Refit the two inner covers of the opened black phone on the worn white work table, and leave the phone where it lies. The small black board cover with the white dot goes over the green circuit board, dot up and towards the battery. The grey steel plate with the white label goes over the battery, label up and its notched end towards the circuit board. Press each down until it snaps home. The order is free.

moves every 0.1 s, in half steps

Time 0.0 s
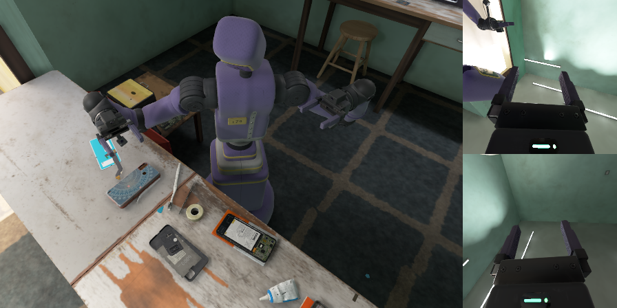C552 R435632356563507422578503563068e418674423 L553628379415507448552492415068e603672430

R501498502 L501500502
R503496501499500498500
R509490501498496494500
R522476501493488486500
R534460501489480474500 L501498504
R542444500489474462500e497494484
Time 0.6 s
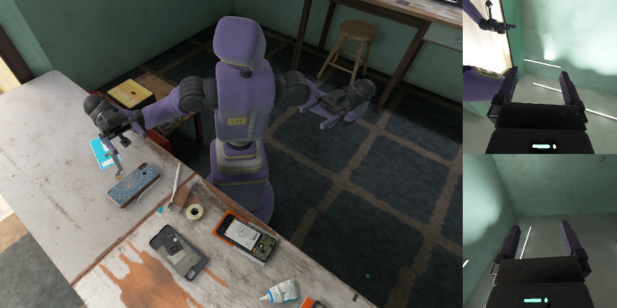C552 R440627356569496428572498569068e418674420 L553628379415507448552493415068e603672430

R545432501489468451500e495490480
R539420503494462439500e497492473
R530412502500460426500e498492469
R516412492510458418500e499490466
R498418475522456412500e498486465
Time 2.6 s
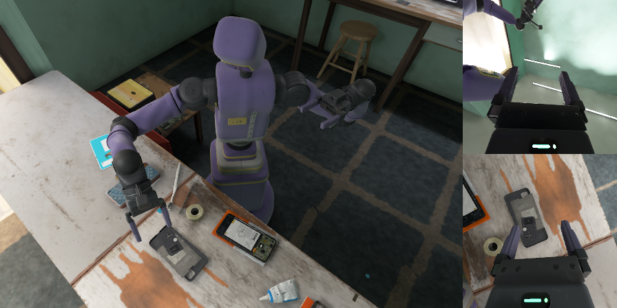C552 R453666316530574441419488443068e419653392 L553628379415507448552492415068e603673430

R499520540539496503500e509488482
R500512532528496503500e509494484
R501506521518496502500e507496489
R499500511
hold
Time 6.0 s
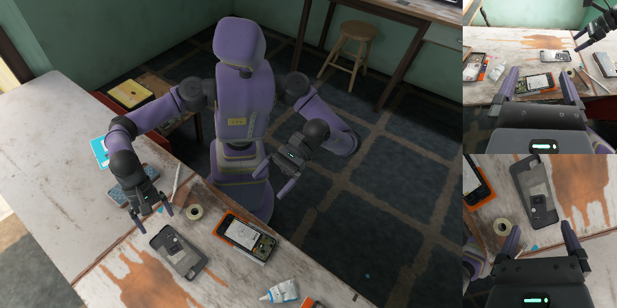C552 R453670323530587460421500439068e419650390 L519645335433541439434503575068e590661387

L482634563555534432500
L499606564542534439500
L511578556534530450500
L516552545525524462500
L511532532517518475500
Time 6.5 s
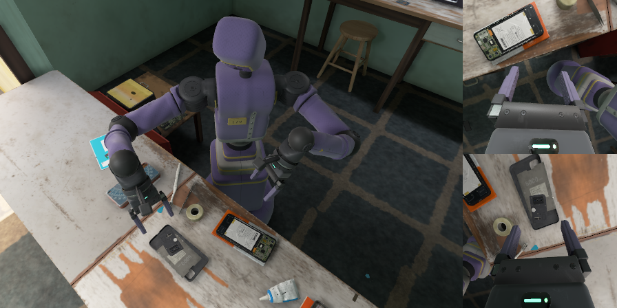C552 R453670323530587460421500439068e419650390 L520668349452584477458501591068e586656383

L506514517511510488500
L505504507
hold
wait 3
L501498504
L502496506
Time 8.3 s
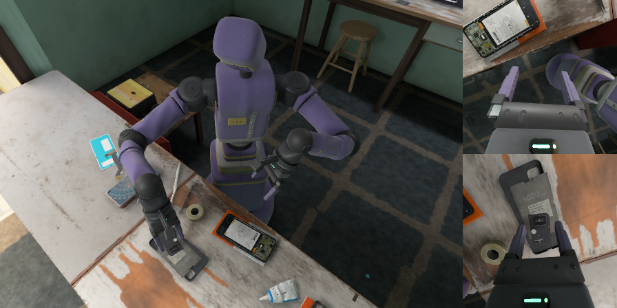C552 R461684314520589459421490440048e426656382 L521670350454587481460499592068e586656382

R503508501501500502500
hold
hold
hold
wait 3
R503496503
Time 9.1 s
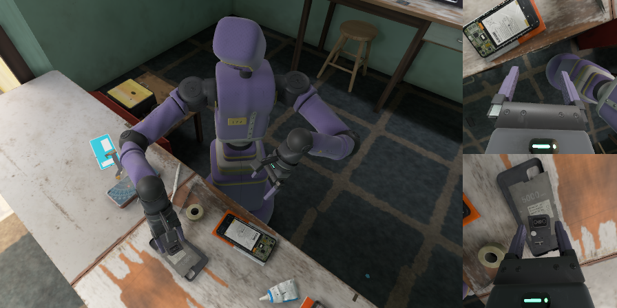C552 R461685314520589459421490440048e427657382 L521670350454587481461499592068e586656382

hold
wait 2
R501500502
R499506503
R501508504
R501508504
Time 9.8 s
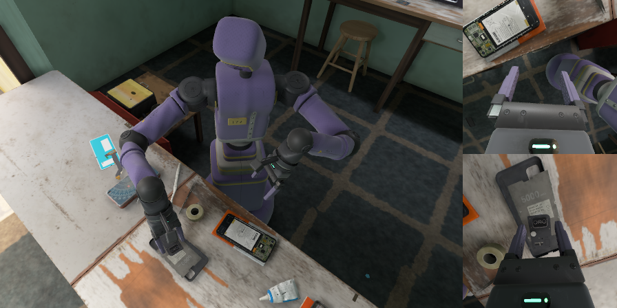C552 R461686314520589459421490440048e427657382 L521670350454587481461499592068e586656382

R501510504
R501510502
R501508502
R501510504
R501508504
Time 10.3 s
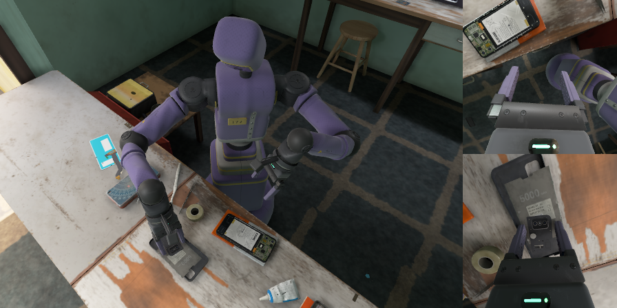C552 R461689314520589459421490440048e427658383 L521670350454587481461499592068e586656382

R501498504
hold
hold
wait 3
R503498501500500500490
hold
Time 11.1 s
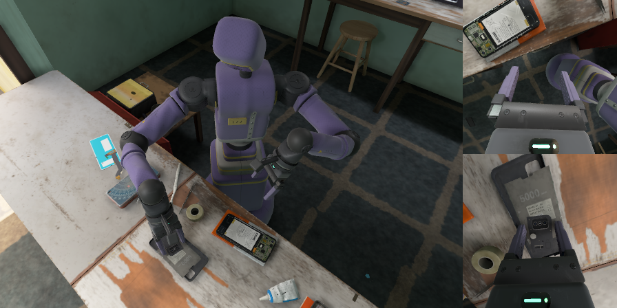C552 R461689314520589459421490440042e427658383 L521670350454587481461500592068e586656382

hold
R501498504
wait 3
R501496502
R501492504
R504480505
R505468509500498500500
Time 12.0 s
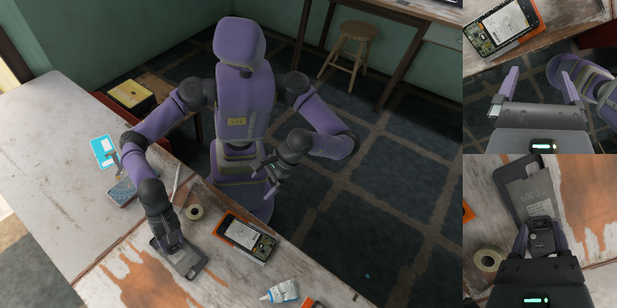C552 R461687314520589459421490440041e427657383 L521670350454587481461499592068e586656382

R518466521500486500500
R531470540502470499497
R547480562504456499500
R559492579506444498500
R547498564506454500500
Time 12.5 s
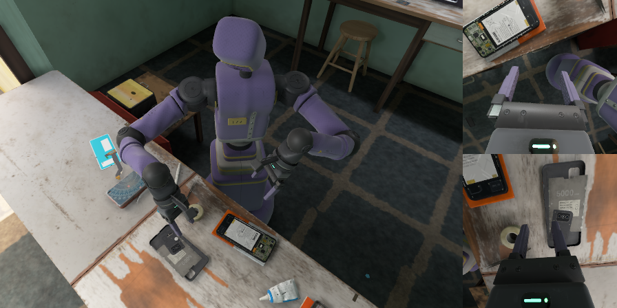C552 R469681324530590467439492421038e424656385 L521670350454587481461499592068e586656382

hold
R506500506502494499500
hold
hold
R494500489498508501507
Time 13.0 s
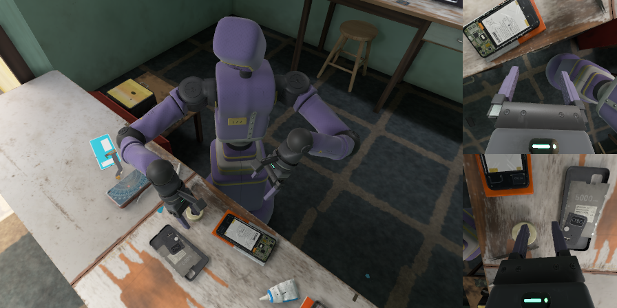C552 R473681330534590475452494413038e424656385 L521670350454587481461499592068e586656382

R486500473498516501500
R475502452496528501500
R468504437494538502500
R468510439494538502500
R475514452496530501500
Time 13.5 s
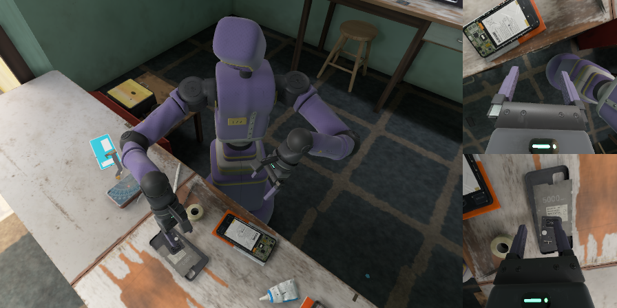C552 R466683316525590464431491428045e428657381 L521670350454587481460500592068e586656382

R484514472496518501500
R494512489496510501500
R497506499498504501500
R501500502
hold
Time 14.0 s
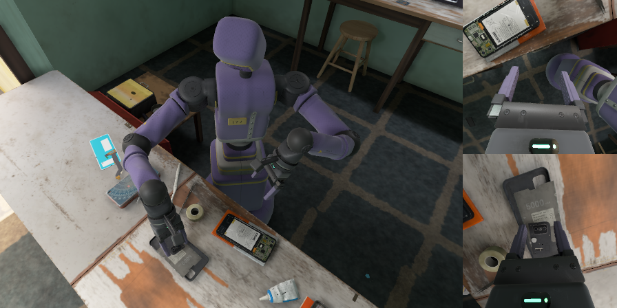C552 R464686312522589460425489435045e429658380 L521669350454587481461500592068e586656382

hold
R501502502
R501506502
R501508504500502500500
R503508503
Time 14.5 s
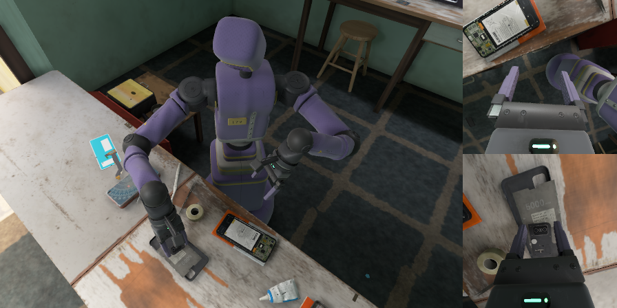C552 R464687312521589460424489436045e429658380 L521670350454587481461499592068e586656382

R501510504500500500500
R501510504
R501508502
R501506502
R501498502
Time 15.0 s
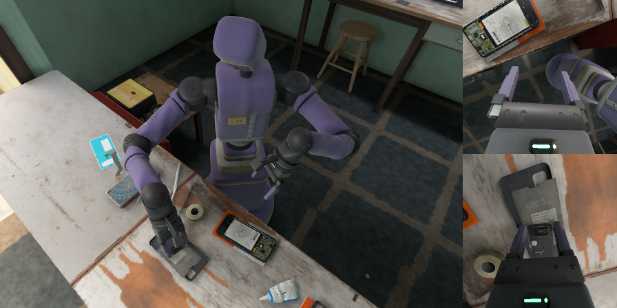C552 R464689312522589460424489435045e429659380 L521669350454587481460500592068e586656382

hold
hold
hold
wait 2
R501500504500500500494
hold
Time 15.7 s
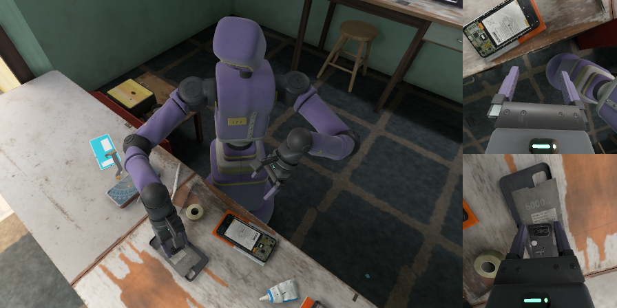C552 R464689312522589460424490435044e429659380 L521670350454587481461499592068e586656382

hold
R501502502500500500497
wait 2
R501498502
R501492502
R501480504
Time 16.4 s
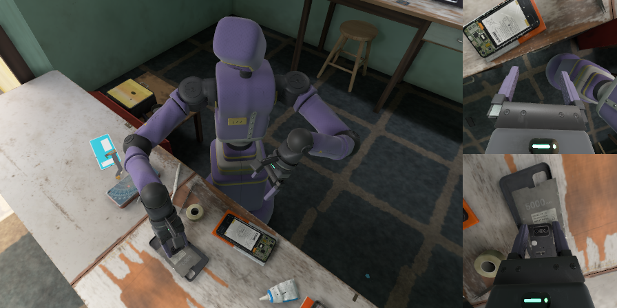C552 R464689312522589461424490435041e429659380 L521670350454587481460499592068e586656382

R504470505
R512468515500492500500
R521468529502482499500
R534478550504468499500
R549488568504458501500
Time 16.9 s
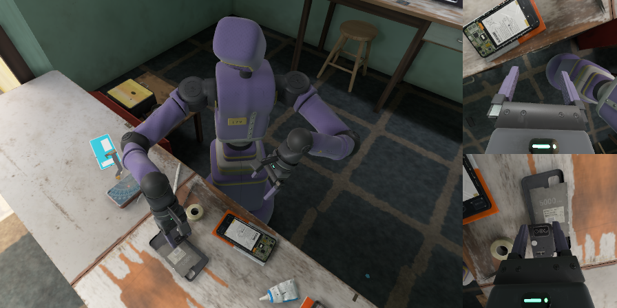C552 R468681318527590465434491426041e428657381 L521670350454587481461499592068e586656382

R556496578506450500500
R558498583508446497500
R559500585508444497500
R559500585506444498500
R559502585506446498500
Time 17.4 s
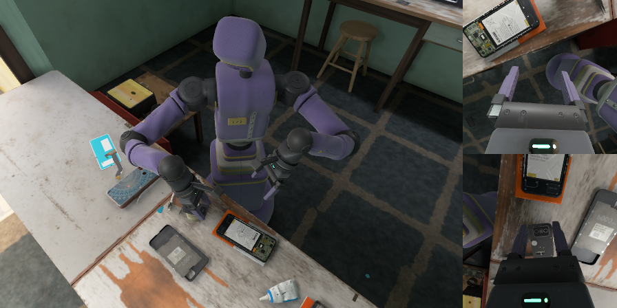C552 R484681339540591486477495403041e427658383 L521670350454587481461499592068e586656382

R553506581508450499500
R541514564506460500500
R530524545504470499500
R515532526504484499500
R506534511502494499500
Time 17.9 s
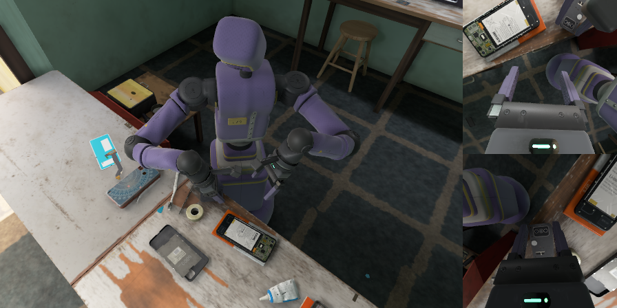C552 R493686354542591504509500400041e429662382 L521670350454587481461499592068e586656382

R501524504
R501512504
hold
R501500502
hold
hold
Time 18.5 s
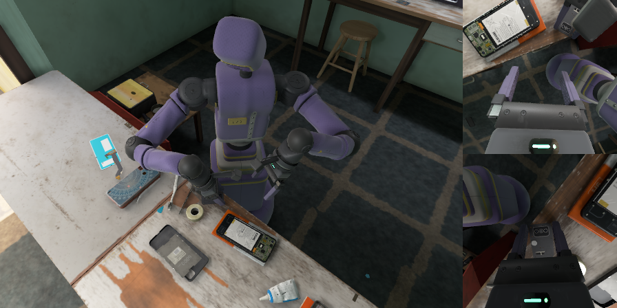C552 R493690354542591504510500400041e429663383 L521670350454587481461499592068e586656382

R501498502500500500509 L501498502500500500481
hold
hold
hold
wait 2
R501494502
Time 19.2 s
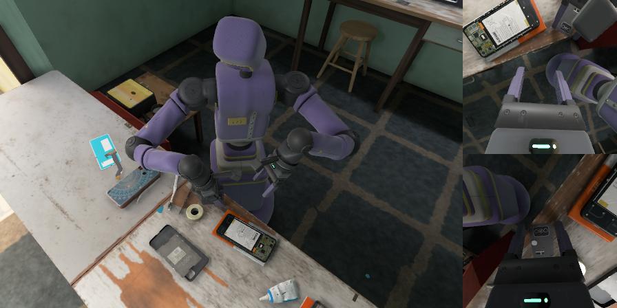C552 R493690354542591504510500400050e429663383 L521669350454587481461499592049e586656382

R501482502
R499468498500502500500
R491460486500510500500
R480460467499520498500 L495502504500502500500
R466472440499534498500 L479508505500506500500
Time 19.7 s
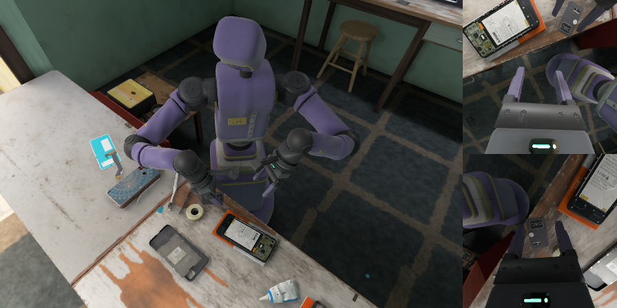C552 R492683351542591502504500400050e429660381 L521669350454587481461499592049e585656382

R455484418499546498500 L458516508499512498500
R447492408499554498500 L434526510501518496500
R444496405499556498500 L415532512501524496500
R445496407499554498500 L407536513501526496500
R451496413499550498500 L410538514501526497500
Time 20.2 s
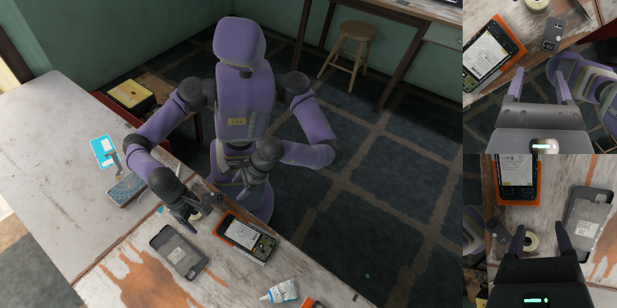C552 R479680328541590483460501408050e430657379 L504676352454588489476500597049e571659375

R463496435497540499500 L428536512499522498500
R476498460498526501500 L450534509499516498500
R490498482498514501500 L475526507
L493516505
L501508502
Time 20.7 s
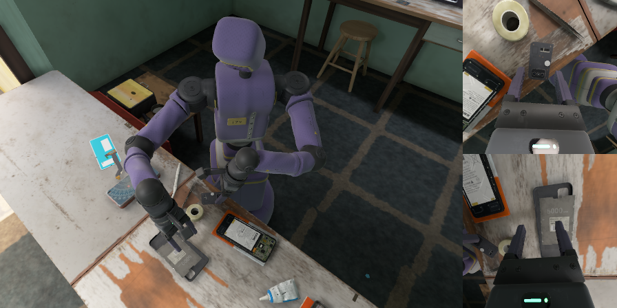C552 R471679315537589473438502422050e433656376 L489686354455589496490500600049e561662373

R501500502
hold
hold
hold
L501502504498502501500
L501508504
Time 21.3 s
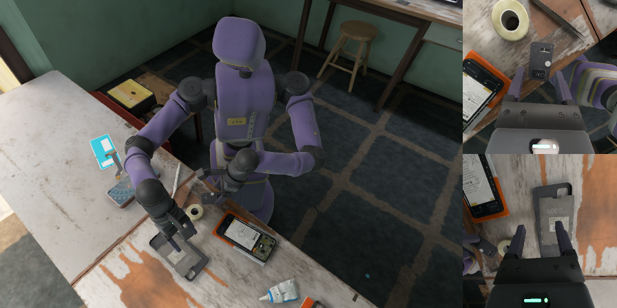C552 R471680314536589473438501422050e433656376 L489687354455589496491500600049e561662373

L501510504500500500500
L501510504
L501510504
L503510501
L503510501
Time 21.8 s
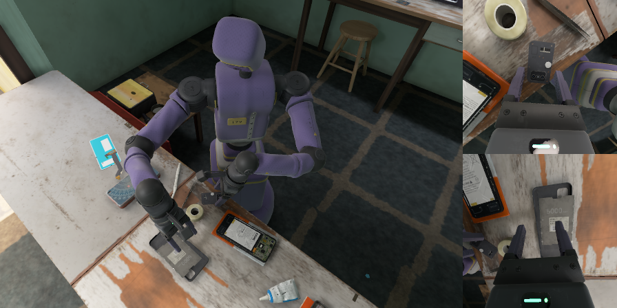C552 R471680314536589473438501422050e433656376 L489690354455589496491500600049e561664374

L501508504
L501498502
hold
hold
hold
hold
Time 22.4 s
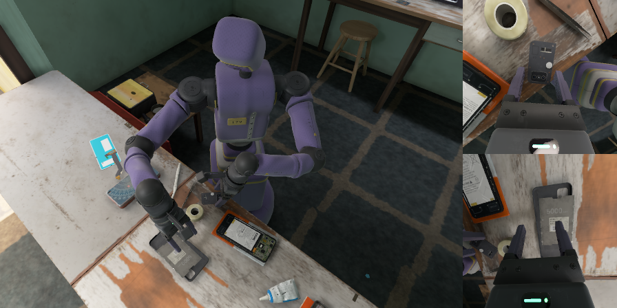C552 R471680314536589473438501422050e433656376 L489690354455589496491500600049e561664374

hold
R501498504500500500460 L503498503500500500489
R501498504500500500460
R501498504500500500460 L501500504
R501498504500500500470
hold
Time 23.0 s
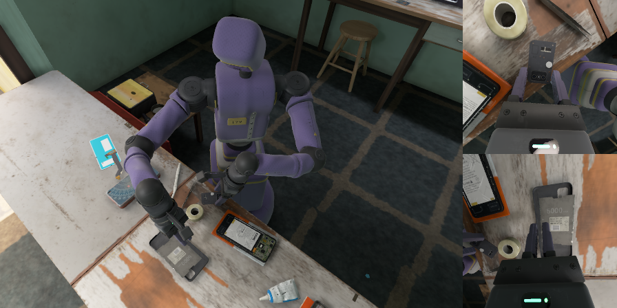C552 R471679315537589473438502422001e433656376 L489690354455589496491500600040e561664374

hold
hold
R503498501
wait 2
R501498504
L501498502
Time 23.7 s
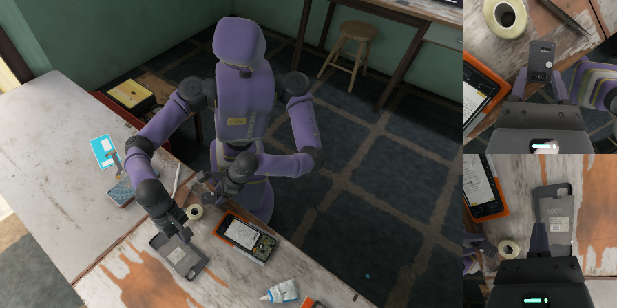C552 R471680314537589473438502422000e433656376 L489690354455589496491500600040e561664374

L501492502
L503480501
L506468498500496500500
L518466485501488502500
L534468469500476500500
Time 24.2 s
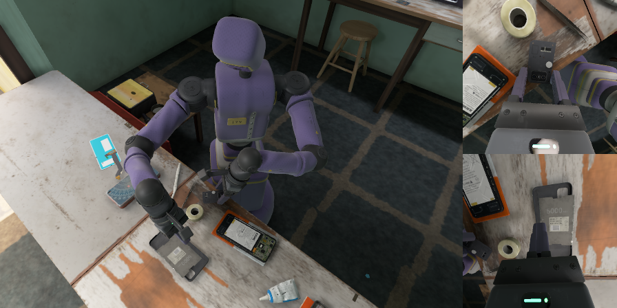C552 R471680314537589473438502422000e433656376 L492684351455589493484500599040e561661373

L553478450500462500500
L566490435498452501500
L574494426498446501500
L577496423500444500500
L580496424500442500500
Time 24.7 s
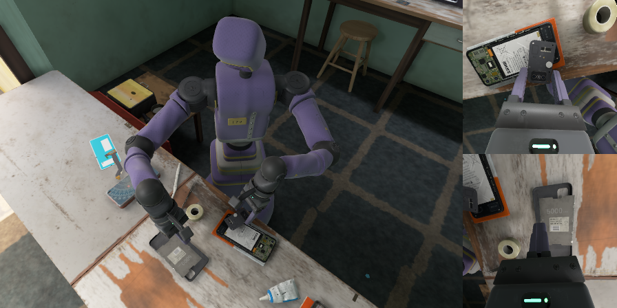C552 R471679314537589473438502422000e433656376 L510681332463589474441499580040e570659375

L578498426500442500500
L568500434500450500500
L558504446497460499500
L538506468497474499500
L519508487499486498500
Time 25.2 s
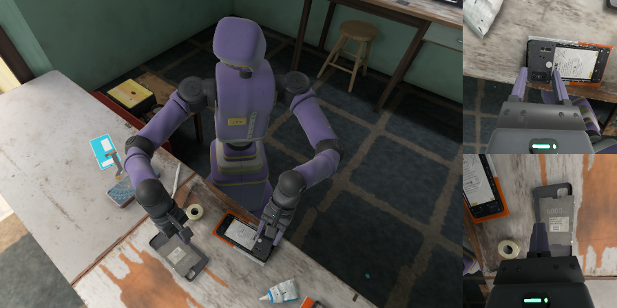C552 R471680314537589473438502422000e433656376 L525683317475589462416499554040e573657375

L508506497
hold
L501498502498500501500
hold
hold
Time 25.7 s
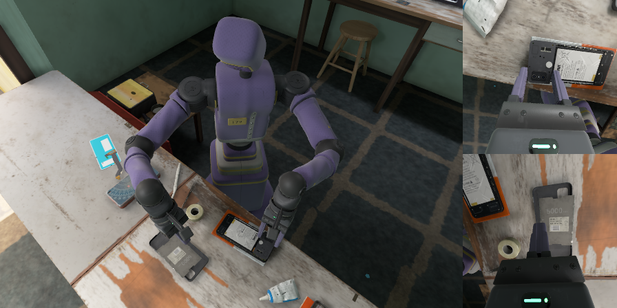C552 R471680314537589473438502422000e433656376 L525683317476589461415500552040e573658375

L501504504
L501510504
L501512504
L501512502
hold
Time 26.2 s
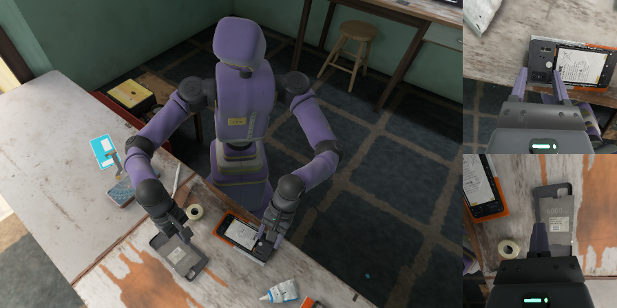C552 R471680314537589473438502422000e433656376 L525686317476589461415500552040e573659376

L501502502
hold
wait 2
L501498504500500500509
hold
hold
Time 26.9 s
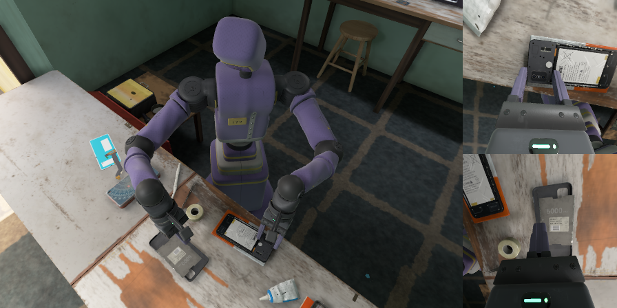C552 R471680314537589473438502422000e433656376 L525686317476589461415500552048e573659376

hold
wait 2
L501496502
L501490502
L503486503
L503486503
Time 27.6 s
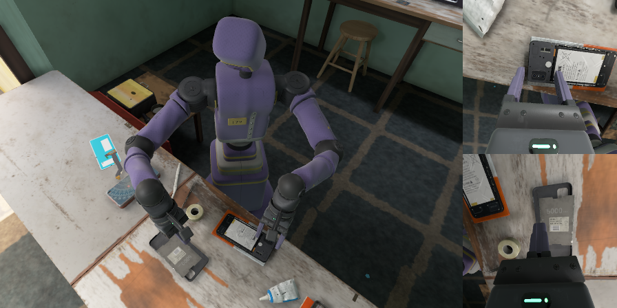C552 R471680314537589473438502422000e433656376 L525684316476589461415500552049e573658375

L501488504
hold
hold
hold
L500498500500500500460
L499498496500500500460
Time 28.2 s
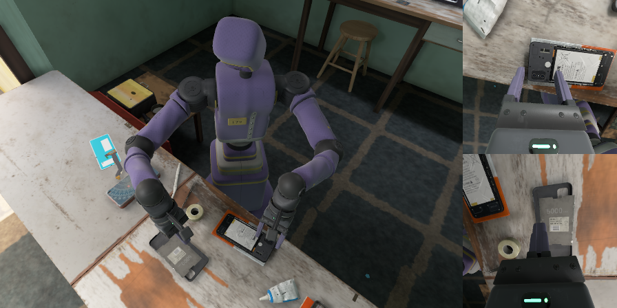C552 R471679314537589473438502422000e433656376 L525683316476589462415500552048e572658375

L496500495500500500460
L496500495500500500460
L495498493
L495498493
L496502495
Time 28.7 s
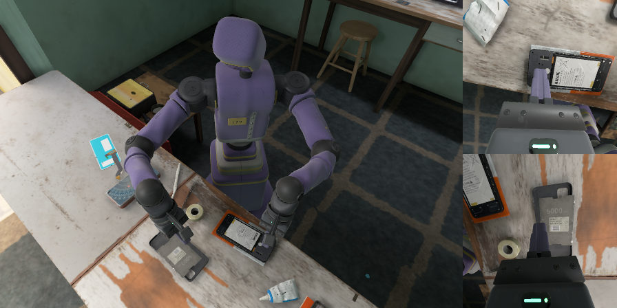C552 R471680314537589473438502422000e433656376 L523684313476589462415500552000e569657374

L496504495
L497508499
L500514500
L501514502
L501512504
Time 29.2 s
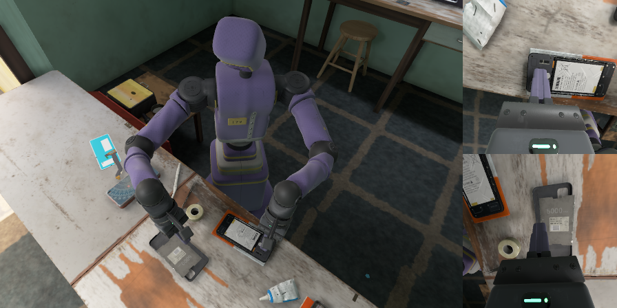C552 R471679315537589473438502422000e433656376 L523686312476589461415500552000e568658374

L501514504
L501516502
L501516502
hold
hold
L501508502
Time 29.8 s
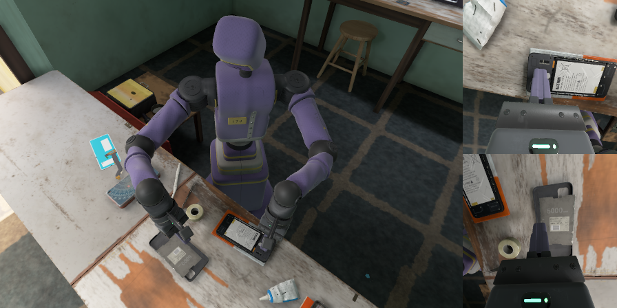C552 R471680315537589473438502422000e433656376 L523686312476589461415500552000e568658374

R501498502500504500500 L503498503
R501498502498514501500 L510478509500500500500
R501500504498526501500 L521458518498502501500
R501502504500542500500 L547454537497506503500e550486517
R501504504500556500500 L570464554499508503500e572492530
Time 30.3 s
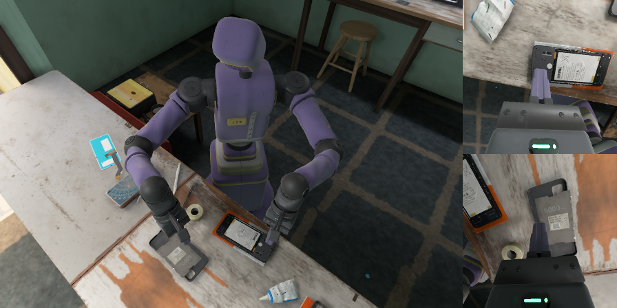C552 R471680314530589466423502436000e432657378 L528680316475589461416500554000e574656376

R501504502500564500500 L588474565499510503500
R498506501500568500500 L599482572498512501500
R499506503500568500500 L605484576498512501500
R499506504500568500500 L605484578501512502500
R498506505500568500500 L605484576501512502500
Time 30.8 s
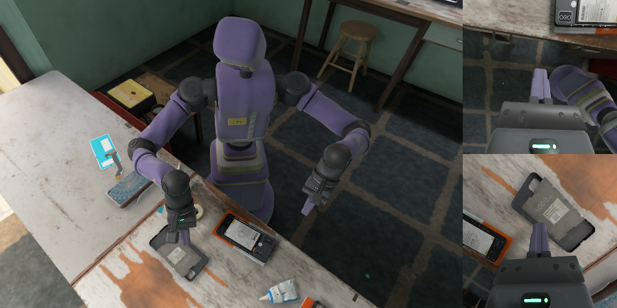C552 R470682314504589455400501493000e434659376 L554674335470587462422500562000e599656395

R497506503500568500500 L604484574500512500500
R498506505500568500500 L599484574500510500500
R498506507500566500500 L591486568499510503500
R498508505500556500500 L569488552501508502500
R498512505498542501500 L545490533500506500500
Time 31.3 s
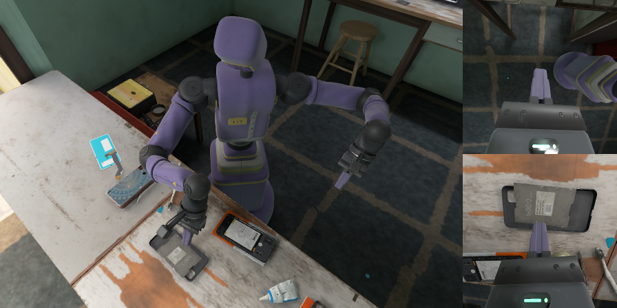C552 R470684315477589461415501552000e443661371 L579670353465586464428499569000e610646421

R495512504498526501500 L523496517
R497508503500512500500
hold
hold
R499500503
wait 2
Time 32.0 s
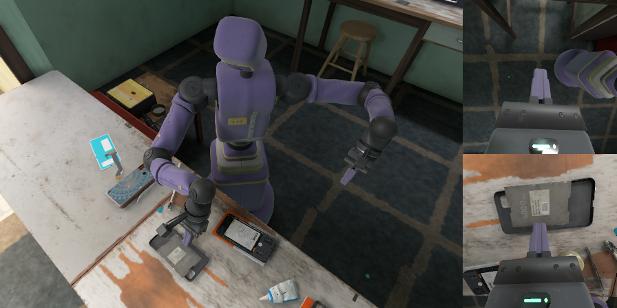C552 R470686315472589464422501562000e445662370 L582670354464587465429500570000e611644424

hold
R496500501 L497500503
R494500502 L495500504
hold
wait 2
R499506503
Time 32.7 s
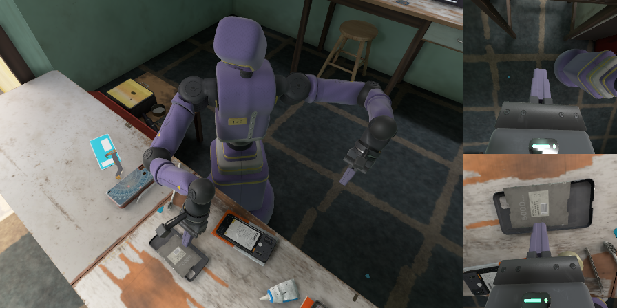C552 R469687315472589464422501562000e445662371 L581670355464587465429500570000e611644425

R499512503
R499514503
R498514501499498498500
R498512501499492498500
R496508499500480500500
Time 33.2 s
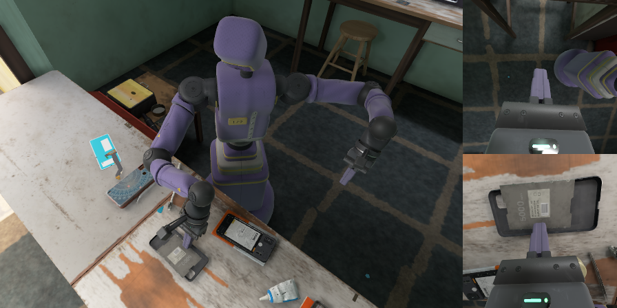C552 R469690315474589463420502560000e444664372 L582670355464586465429500570000e611644425

R497508499500462500500e478496510
R497508497500448500500e469494515
R496508495503442501500
R496508495503440501500
R499510496500440500500 L498498501
